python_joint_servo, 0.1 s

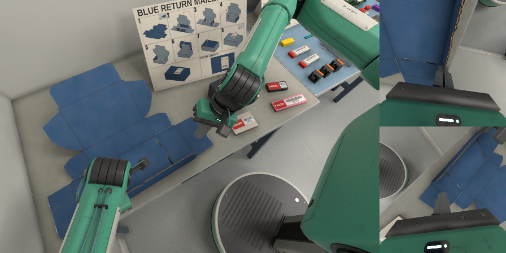R joints 91 25 -93 122 -108 68 -23, 464 49 134, 23 37 -90, 77 49 40, 0. L joints 101 55 -115 112 78 -82 -54, 553 339 62, 9 24 -97, -93 37 0, 2. Torso joints 575. Base. Camera 345 280 690, 25 -38 -89, -82 -58 2
right.servo_j([1.589, 0.429, -1.625, 2.136, -1.891, 1.180, -0.401])
right.gripper.move(0.000)
left.servo_j([1.762, 0.962, -2.000, 1.947, 1.353, -1.428, -0.941])
left.gripper.move(0.002)
torso.move(0.575)
base.move(0.000, 0.000, 0.000)

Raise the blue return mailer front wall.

right.servo_j([1.611, 0.346, -1.649, 2.170, -1.931, 1.212, -0.454])
left.servo_j([1.744, 0.958, -2.002, 1.935, 1.350, -1.417, -0.947])
left.gripper.move(0.000)
